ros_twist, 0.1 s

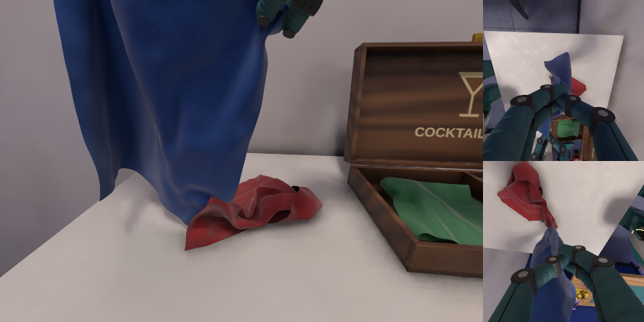R 411 -1 257, -5 35 -94, -98 -21 -2, 0, tips 0 0 144, 12 1 146, -12 6 147. L 438 183 345, 16 -4 -99, 99 -5 16, 0, tips 0 -2 143, 12 -2 145, -12 -5 148. Base. Head 6 22. Camera 201 9 214, 92 9 -37, 10 -99 0

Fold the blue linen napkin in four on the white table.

right_twist: {linear: {x: -0.001, y: -0.028, z: 0.045}, angular: {x: -0.22, y: -0.03, z: -0.22}}
right_gripper: {position: 0.000}
right_thumb: {thumb_x: 0.000, thumb_y: 0.000, thumb_z: 0.000}
right_index: {index_x: 0.000, index_y: 0.000, index_z: 0.000}
right_middle: {middle_x: 0.000, middle_y: 0.000, middle_z: 0.000}
left_twist: {linear: {x: -0.007, y: 0.021, z: -0.026}, angular: {x: -0.04, y: 0.07, z: 0.30}}
left_gripper: {position: 0.000}
left_thumb: {thumb_x: 0.000, thumb_y: 0.000, thumb_z: 0.000}
left_index: {index_x: 0.000, index_y: 0.000, index_z: 0.000}
left_middle: {middle_x: 0.000, middle_y: 0.000, middle_z: 0.000}
cmd_vel: {linear: {x: 0.000, y: 0.000}, angular: {z: 0.00}}
head: {pan: 0.00, tilt: 0.00}
